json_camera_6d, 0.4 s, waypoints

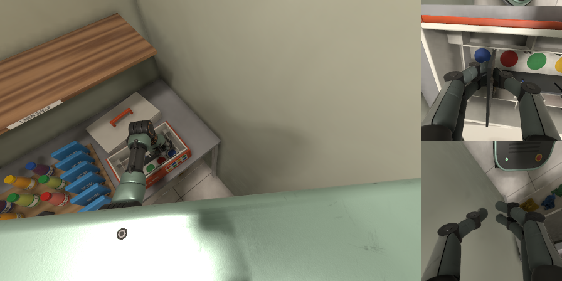R 224 286 787, -2 31 95, -99 9 -5, 12, tips 0 -15 146, 12 14 147, -12 14 147. L -230 50 874, 9 37 92, -77 61 -17, 0, tips 0 8 145, 12 -7 146, -12 -7 146. Base. Camera 1686, 0 -44 -90
{"right": {"position": [0.224, 0.286, 0.787], "rotation": [0.101, 0.948, -0.303, -0.995, 0.091, -0.048], "gripper": 0.012, "thumb": [0.000, -0.015, 0.146], "index": [0.012, 0.014, 0.147], "middle": [-0.012, 0.014, 0.147]}, "left": {"position": [-0.230, 0.050, 0.874], "rotation": [0.632, 0.695, -0.344, -0.770, 0.615, -0.172], "gripper": 0.000, "thumb": [0.000, 0.008, 0.145], "index": [0.012, -0.007, 0.146], "middle": [-0.012, -0.007, 0.146]}, "base": [0.000, 0.000, 0.000]}

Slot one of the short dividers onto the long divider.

{"right": {"position": [0.224, 0.286, 0.787], "rotation": [0.101, 0.948, -0.303, -0.995, 0.091, -0.047], "gripper": 0.012, "thumb": [0.000, -0.015, 0.146], "index": [0.012, 0.014, 0.147], "middle": [-0.012, 0.014, 0.147]}, "left": {"position": [-0.230, 0.053, 0.881], "rotation": [0.632, 0.694, -0.346, -0.771, 0.610, -0.184], "gripper": 0.000, "thumb": [0.000, -0.022, 0.125], "index": [0.012, 0.018, 0.131], "middle": [-0.012, 0.019, 0.132]}, "base": [0.000, 0.000, 0.000]}
